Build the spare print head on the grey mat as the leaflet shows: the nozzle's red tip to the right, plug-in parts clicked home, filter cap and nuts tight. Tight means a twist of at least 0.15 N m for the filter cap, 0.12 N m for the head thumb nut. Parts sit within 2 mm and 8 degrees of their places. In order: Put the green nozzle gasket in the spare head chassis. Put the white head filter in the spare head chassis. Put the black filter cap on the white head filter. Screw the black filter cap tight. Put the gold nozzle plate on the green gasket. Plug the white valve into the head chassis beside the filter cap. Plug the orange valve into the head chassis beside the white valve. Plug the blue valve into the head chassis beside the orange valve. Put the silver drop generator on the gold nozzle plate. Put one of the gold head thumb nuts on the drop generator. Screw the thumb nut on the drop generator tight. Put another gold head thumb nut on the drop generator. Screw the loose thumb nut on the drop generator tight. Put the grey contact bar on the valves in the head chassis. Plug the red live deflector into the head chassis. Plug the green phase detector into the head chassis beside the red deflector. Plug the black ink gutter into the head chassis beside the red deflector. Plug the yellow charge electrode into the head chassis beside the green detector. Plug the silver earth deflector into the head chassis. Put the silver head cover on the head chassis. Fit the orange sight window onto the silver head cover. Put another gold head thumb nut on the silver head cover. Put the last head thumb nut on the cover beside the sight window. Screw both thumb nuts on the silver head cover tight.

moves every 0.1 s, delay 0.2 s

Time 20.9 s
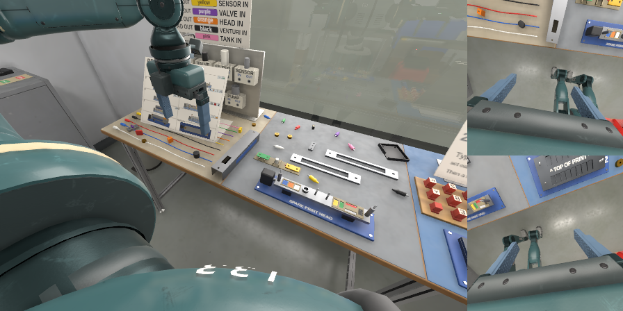C543 R621562261500600500581500442110e628530190 L475561344501600501582500443110e405510316 E535543

hold
E490500
E465502
E432503
E402505
E383506
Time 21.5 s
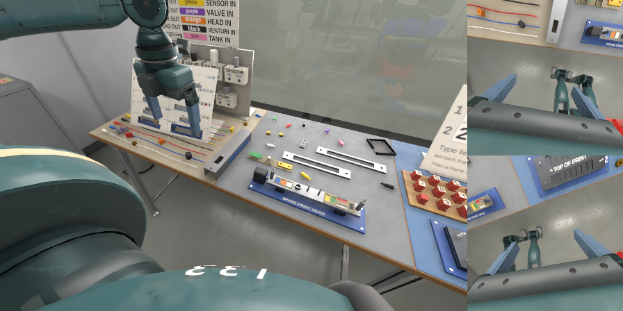C544 R614562282500600500590500457110e633530213 L455561337501600501591500458110e391510297 E525543

E382506
E398505
E430503
hold
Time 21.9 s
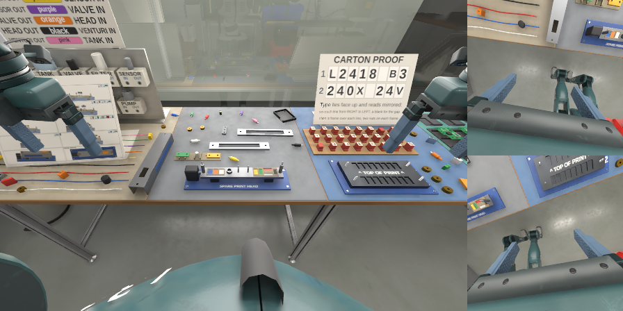C545 R581561325500600500600500500110e628529272 L414561307500600501600500501110e374510243 E499545

hold
hold
hold
hold
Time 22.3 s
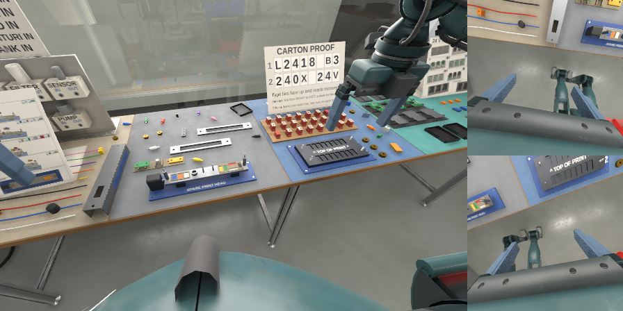C545 R569561335500600500599500513110e622529288 L405561295500600501599500514110e374509227 E492545

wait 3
L498500500
L496501499500501500500
L494502499501502499500e499503494
L491502499501503499500e499503492
L489502498501503499500e498507492
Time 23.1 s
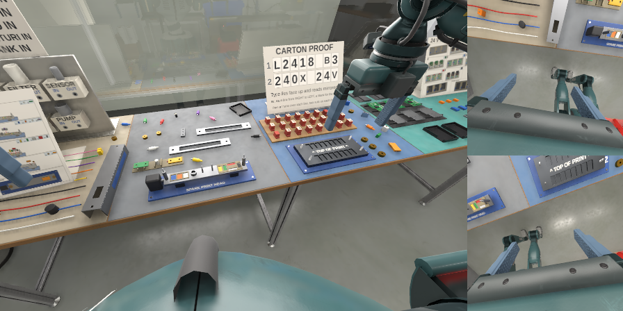C545 R569561335500600500599500513110e622529288 L404561295500600501599499513110e373510225 E492545

L487504497501504499500e497509490
L486506497502506499500e497510490
L486507497502507498500e497512490
L486509498502507498500e497514491
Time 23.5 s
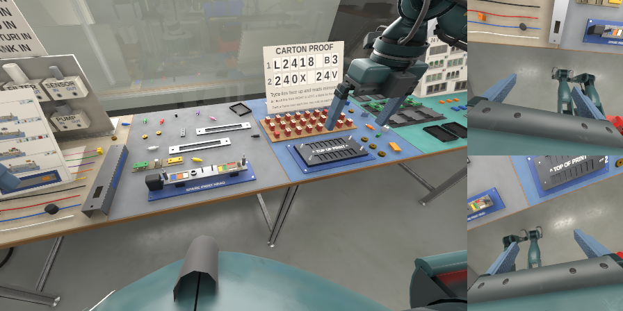C545 R569561335500600500599500513110e622529288 L399562294502600503600497507110e372514221 E492545

L487511498502509498500e496517491
L488512498502511497500
L489513499502512497500e496519494
L491515501502513498500e496520496
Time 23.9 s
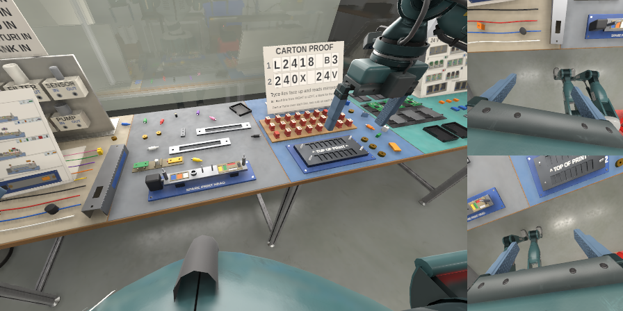C545 R569561335500600500599500513110e622529288 L393567293507600506600494494110e370522217 E492545

L493517502502515498500e496521499
L495517504502516498500e497519504
L498517506502518498500e496520506
L501518507502519499500e496520508
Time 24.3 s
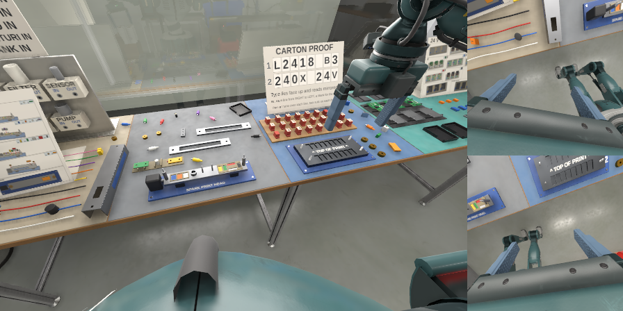C545 R569561335500600500599500513110e622529288 L389574294513599508595490469110e369531217 E492545

L502517510503520499500e497515511
L503516510502521500500e498514513
L505514511502521501500e498513515
L506513512502521502500e499512516
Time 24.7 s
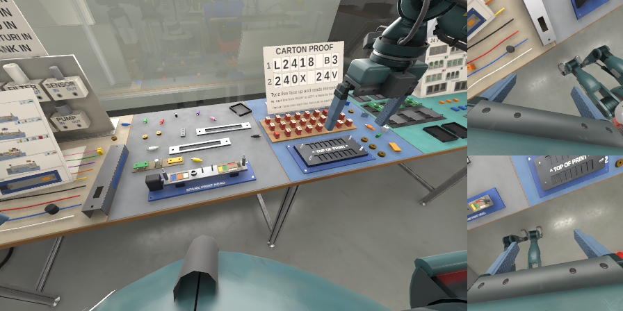C545 R569561335500600500599500513110e622529288 L389581297516598507583490444110e368538221 E492545

L505511512502521503500
L504509512501521503500
L504507512501520504500
L503505511501519504500e500505517
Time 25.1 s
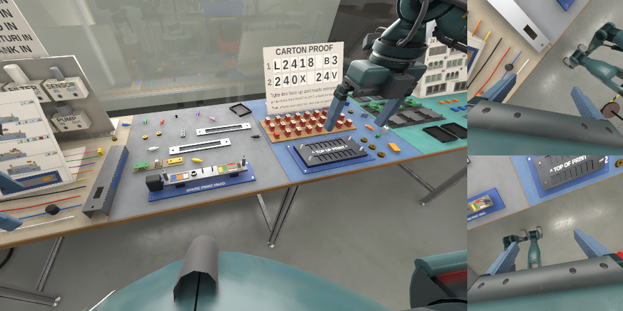C545 R569562335500600500599500513110e622529288 L391587303515599504560494420110e367545229 E492545

L502504510501517505500e499492514
Re499500500 L501502509501516505500e500479511
L500501508500514504500e499483510
Re500500500 L499501507500514505500e501488510
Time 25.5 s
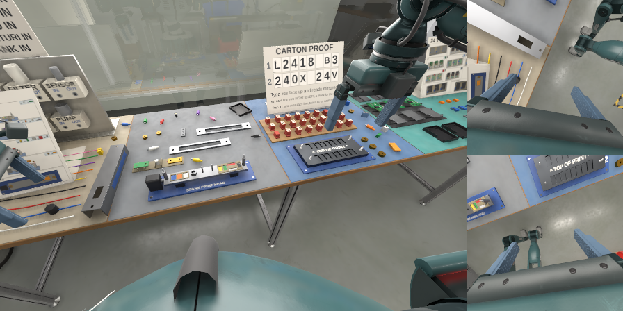C545 R569561335500600500599500513110e622529288 L393589307508600502536499407110e367543235 E492545

L499501506500511504500e502494509
L499500504499509503500e502497507
L498500503500506503500e502496506
L499500503500504502500
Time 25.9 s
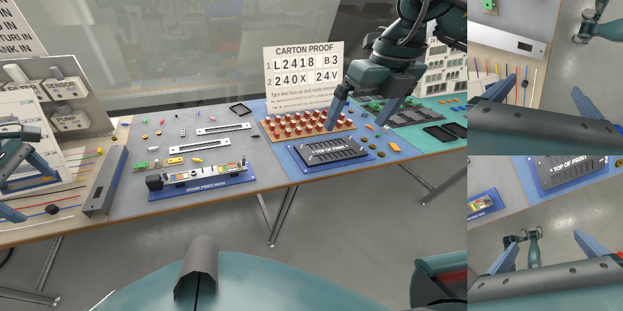C545 R569561335500600500599500513110e622529288 L393590310503600500518500402110e368540240 E492545

hold
L500500500500501500500
hold
hold
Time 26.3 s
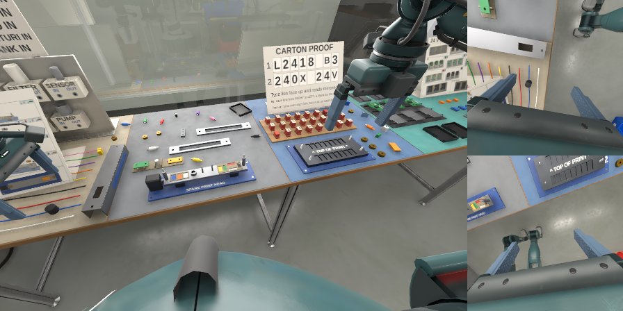C545 R569561335500600500599500513110e622529288 L392589311500600500512500401110e368539240 E492545

hold
B501498500
B505494502
B509489504
B514484505
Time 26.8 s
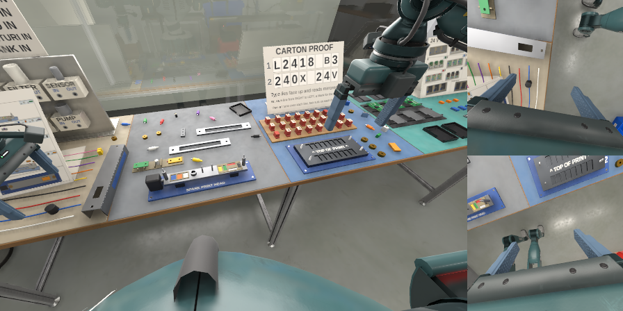C545 R569561335500600500599500513110e623529289 L392589311500600500512500401110e369539241 E492545

B518479506
B521474508
B524470509
B527468510
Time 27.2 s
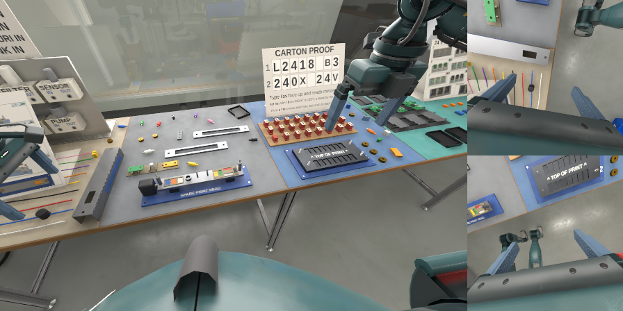C545 R569561335500600500599500513110e622529288 L392589311500600500512500401110e368539240 E492545

B528467510
B529466511
B528466511
B528466510
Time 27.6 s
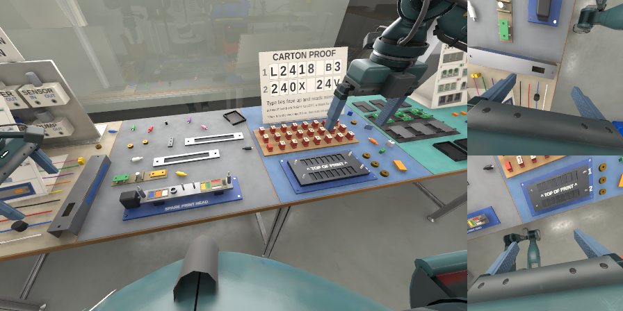C545 R569561335500600500599500513110e624529290 L392589311500600500512500401110e370539242 E492545

B526468509
B524471509
B521475508
B518478507
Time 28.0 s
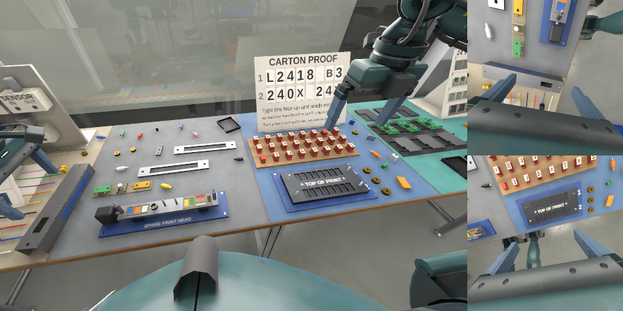C545 R569561335500600500599500513110e623529289 L392589311500600500512500401110e369539241 E492545

B514482505
B510488504
B506494502
hold
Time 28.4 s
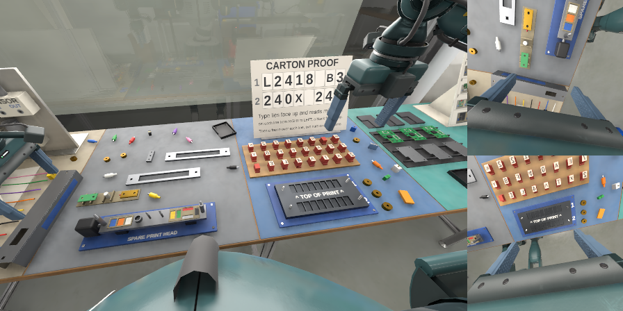C545 R568561335500600500599500513110e622529288 L392589311500600500512500401110e368539240 E492545

hold
hold
hold
hold
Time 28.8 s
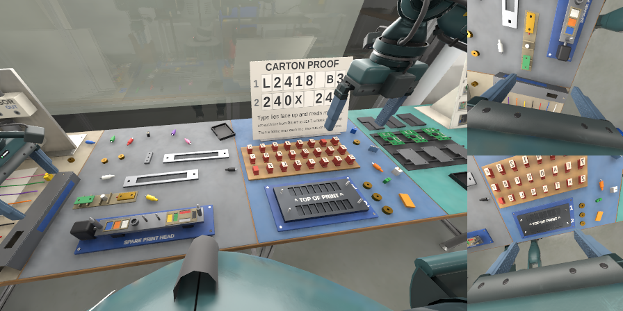C545 R569561335500600500599500513110e622529288 L392589311500600500512500401110e368539240 E492545

L499507505500500500487
L498513511500500500473
L498516513500499500500
L498516513500499500473
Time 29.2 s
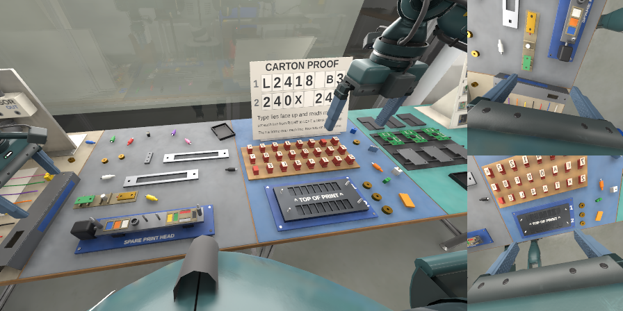C545 R569561335500600500599500513110e622529288 L392593314500600500512500401092e368539242 E492545

L498515512
L498515512500500500477
L498515513500499500500
L498515513501499500481
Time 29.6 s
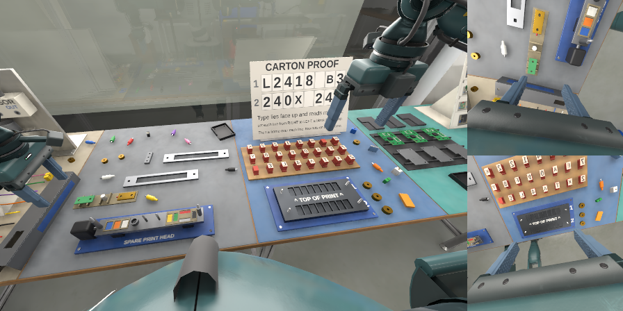C545 R569561335500600500599500513110e622529288 L391600320500600500513499401057e369541248 E492545

L498515512
L498515512500500501484
L498517511
L499517509500499500500
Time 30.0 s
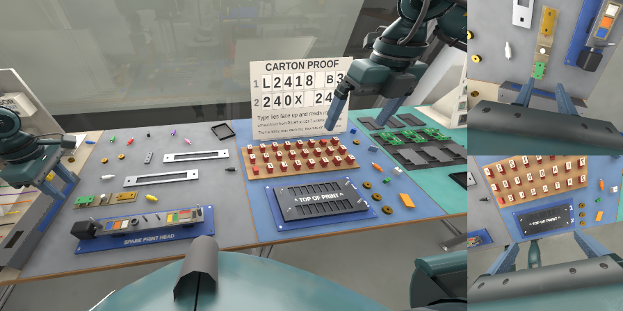C545 R569561335500600500599500513110e622529288 L390606325500600500514500401033e371543253 E492545

L499518505
L499516503
L499511501
L500505500
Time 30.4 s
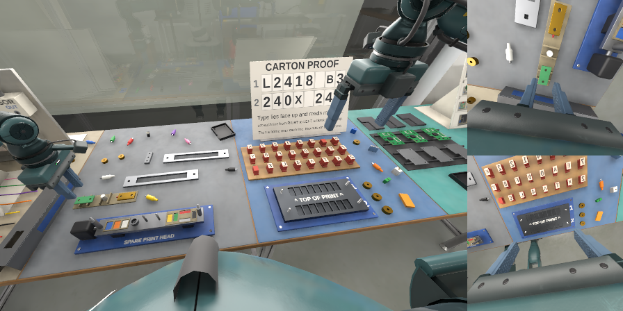C545 R569561335500600500599500513110e622529288 L389614328500600499515499401031e372545256 E492545

hold
hold
hold
hold
hold
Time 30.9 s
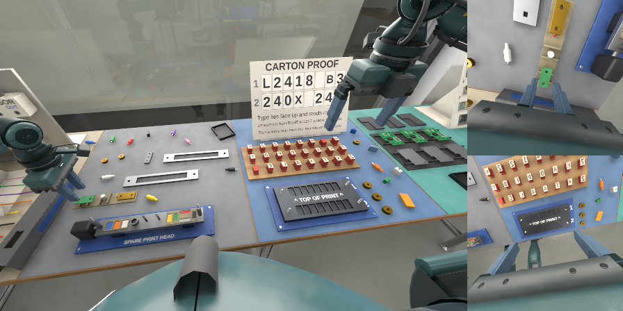C545 R569561335500600500599500513110e622529288 L389615328500600500514500401031e372546256 E492545

L502509501
L503518501
L503519500e502502505
L503515500501500500500
L502508501
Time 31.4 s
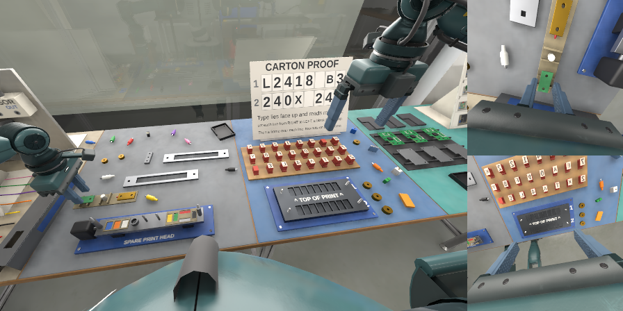C545 R569561335500600500599500513110e622529288 L390621328500600499514499401031e373547258 E492545

hold
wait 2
L500501500
L500503500
L500504500
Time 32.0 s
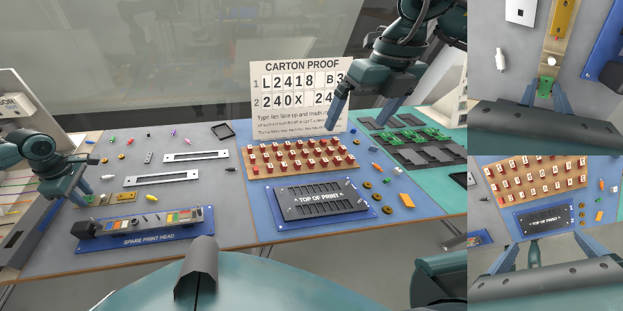C545 R569561335500600500599500513110e622529288 L391623328500600500514500401031e373547258 E492545

L500500500
hold
hold
hold
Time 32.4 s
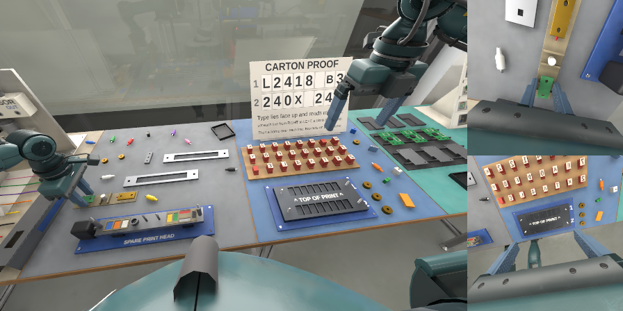C545 R569561335500600500599500513110e622529288 L391623328500600501514501401031e373547258 E492545

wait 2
L500500499500500500494
hold
L499500500500500500494
L499500500500500500494
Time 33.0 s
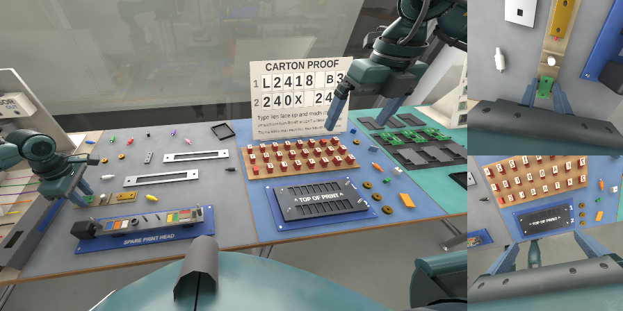C545 R569561335500600500599500513110e622529288 L391623328500600500514500401024e373547258 E492545

L500500500
L500500500500500500494
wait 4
L500484500
L502469500
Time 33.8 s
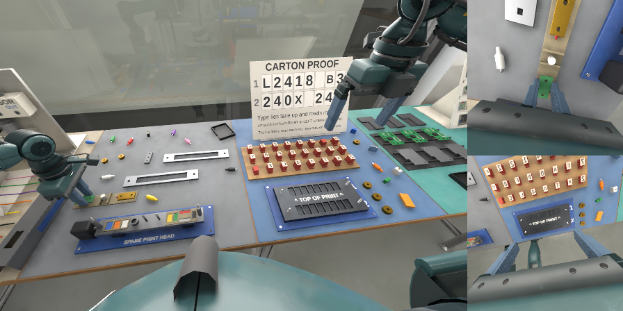C545 R569561335500600500599500513110e622529288 L391623328500600500514500401023e373547258 E492545

L512464496
L525467492499500500500
L542476487
L555484482
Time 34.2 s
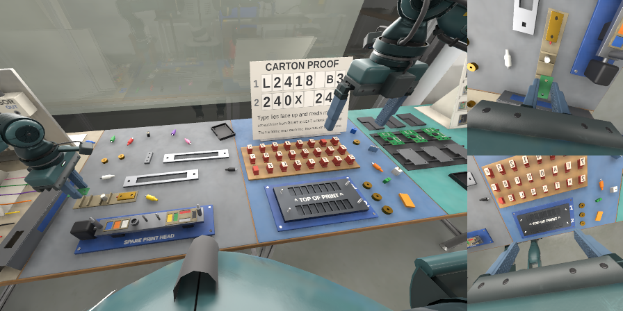C545 R569561335500600500599500513110e622529288 L396609326500600501514501401023e372543256 E492545

L561488480e504494512
L562489480
L562489480
L560489480
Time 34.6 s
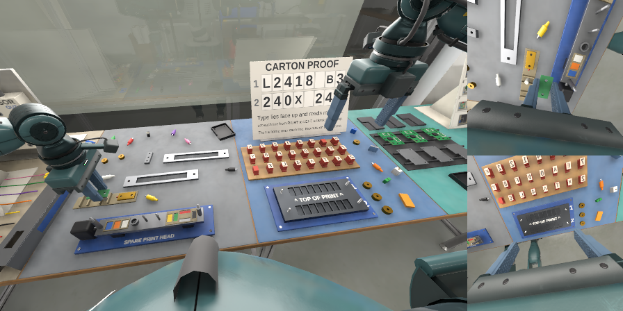C545 R569561335500600500599500513110e622529288 L426602317500600500514500401023e374541261 E492545

L555491482
L546496485e518497529
L533508489e515500522
L519518494
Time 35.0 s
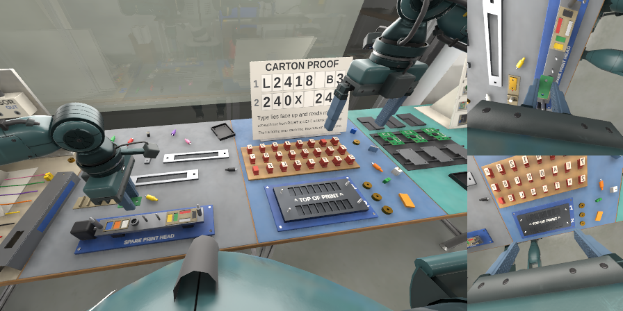C545 R569561335500600500599500513110e622529288 L448600309500600500514500401023e381541274 E492545

L509521497
L502518499
L500512500
L500505500
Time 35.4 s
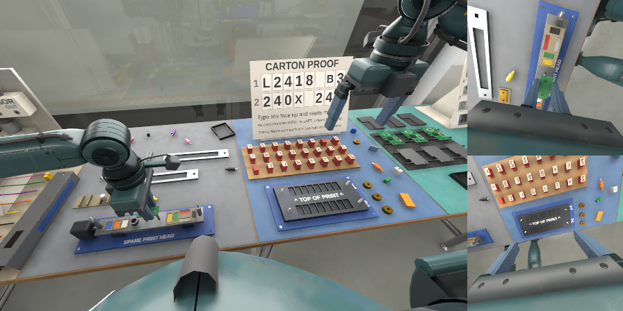C545 R569561335500600500599500513110e622529288 L452607308500600499514499401023e384544277 E492545

L500502500
hold
hold
hold
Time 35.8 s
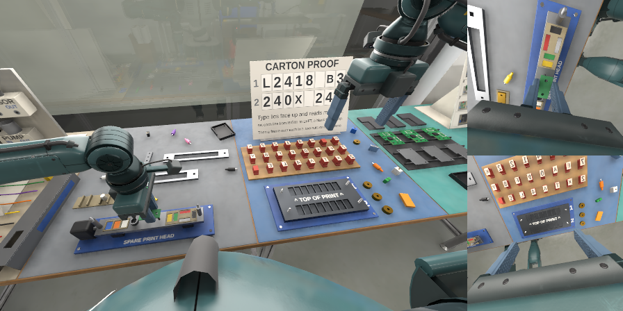C545 R569561335500600500599500513110e622529288 L452609308500600500514499401023e384544277 E492545

hold
L498498501
L497498502
hold
L499499500501500501500
hold
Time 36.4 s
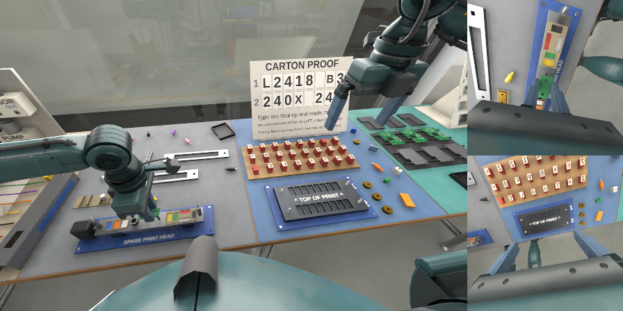C545 R569561335500600500599500513110e622529288 L451608308500600499514499401023e384544277 E492545

L500500500
hold
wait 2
L500502500499499499500
L500504500
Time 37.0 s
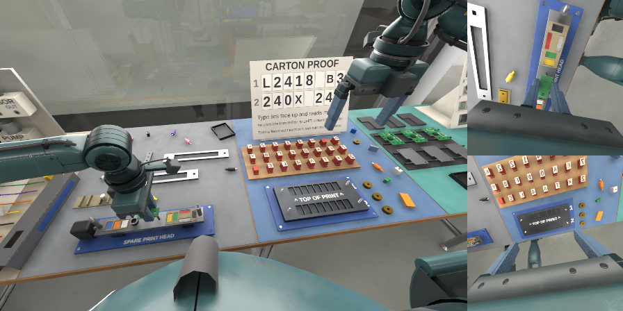C545 R569561335500600500599500513110e622529288 L451608308499600500514500401023e384544277 E492545

L500505500
L500506500
L500506500
L500505501
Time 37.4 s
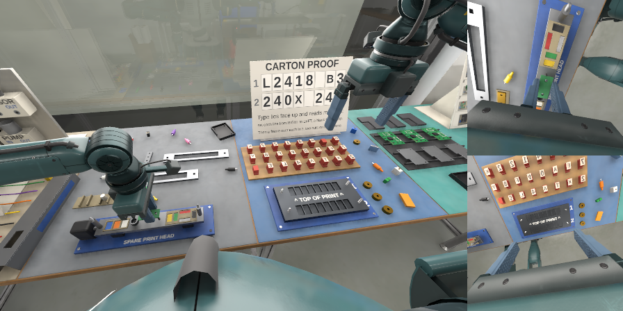C545 R569561335500600500599500513110e622529288 L451610308500600499515499401023e384545277 E492545

L500505501
L500505500
L500505500
L500505500
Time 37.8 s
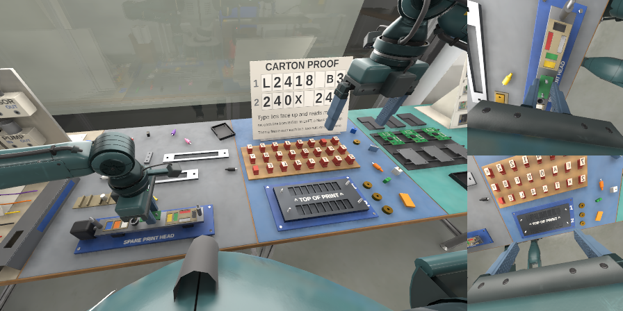C545 R569561335500600500599500513110e622529288 L451612309500600500515500401023e384546277 E492545

L500505500
L500505500
L500505500
L500506500
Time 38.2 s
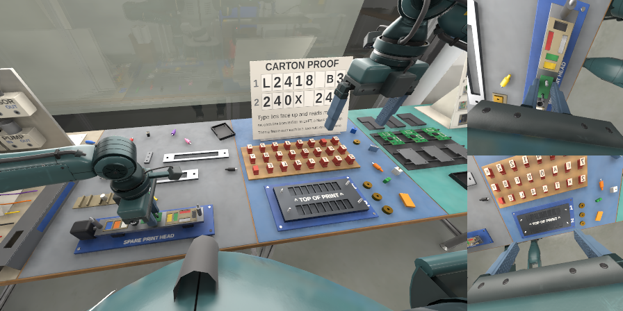C545 R569561335500600500599500513110e622529288 L451615309500600499515499401023e384547277 E492545

L500506500
L500505500
hold
hold
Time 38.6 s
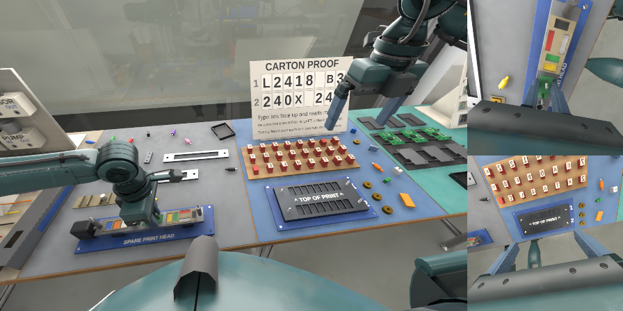C545 R569561335500600500599500513110e622529288 L451617309500600500515500401023e384548277 E492545

hold
L500500500500500500500
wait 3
L500500500500500500510
L500500500500500500508
hold
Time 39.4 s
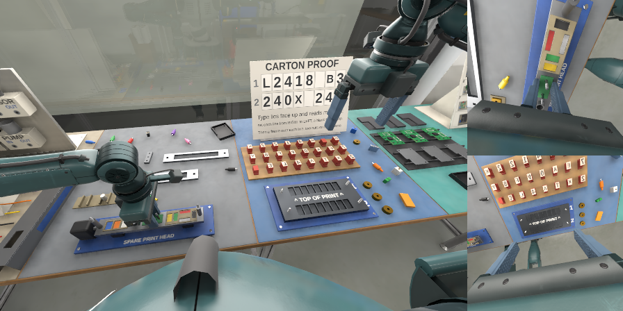C545 R569561335500600500599500513110e622529288 L451617308500600500515500401024e384548277 E492545

hold
L500495500
L500483500
L500470500
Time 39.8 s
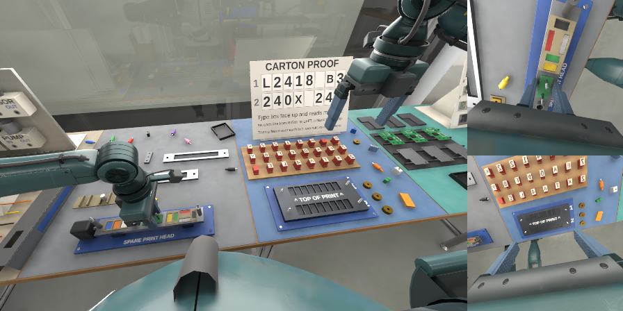C545 R569561335500600500599500513110e622529288 L451616308500600500515500401031e384548277 E492545

L499461501
L490465505
L470483513499500500500
L454501519
